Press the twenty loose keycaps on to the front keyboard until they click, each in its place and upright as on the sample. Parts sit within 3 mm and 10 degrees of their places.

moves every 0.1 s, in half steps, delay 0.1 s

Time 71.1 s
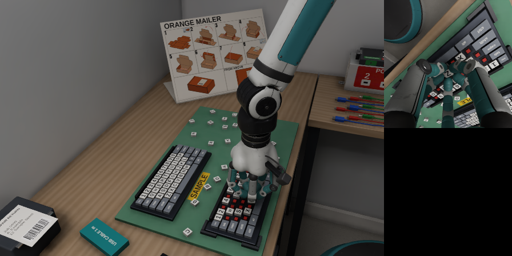C534 R531643383500600500410500543018t500484646i515495646m510514646r490513646l485495646e585494399

R481504454500490500500
R491502478500494500500
R498502492499498503500
hold
hold
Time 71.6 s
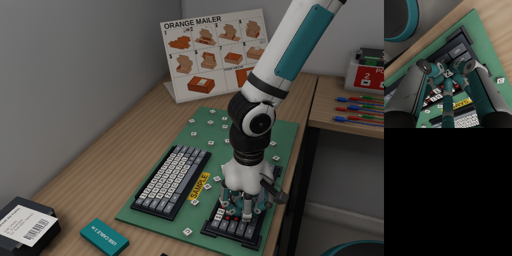C534 R528644378500600500408500540018t500484646i515495646m510514646r490513646l485495646e585497395

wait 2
R503506501500496500500
R503512501500492500500
R503510501
R503504501
hold
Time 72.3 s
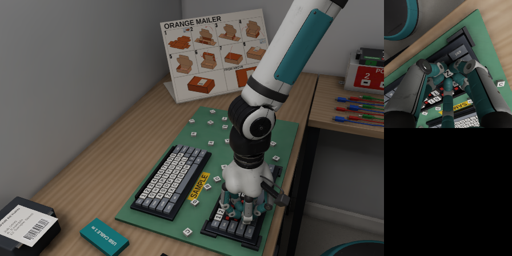C534 R528646378500600500407500537017t500484646i515495646m510514646r490513646l485495646e584499395

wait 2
Rt500499500i499500500m500499500r500499500l501500500
Ri501500500m500501500r500501500l499500500
R503498501t500499500m501501500r499501500
Rt500499500i502499500m501502500r499502500l498499500
Rt500498500i502499500r498502500l498499500
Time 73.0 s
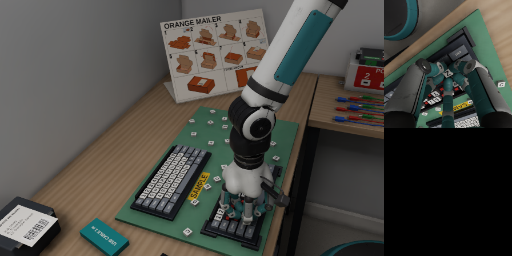C534 R528646378500600500407500537019t500483646i516495646m510515646r490514646l484495646e584499395

Rt500498500
Rr499501500
R501496502
R500490504500502500500
R492484515500510500500t500499500l499500500
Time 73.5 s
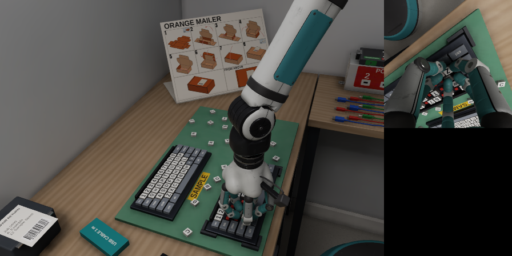C534 R528645379500600500407500537023t500481646i518494646m511516646r489516646l483494646e584499395

R479482533500522500500i501500500m501500500
R464482557500534500500
R450486577500548500500
R441496587500556500500
R441506587500556500500
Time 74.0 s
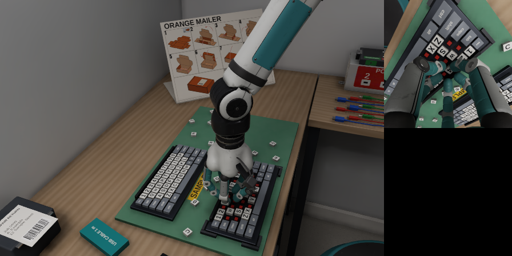C534 R515643397501600500430501571024t500480646i519494646m512516646r489516646l482494646e581501405

R452512572501548502500
R467518553501534502500
R481520532501520502500
R492516515501510502500
R499508503
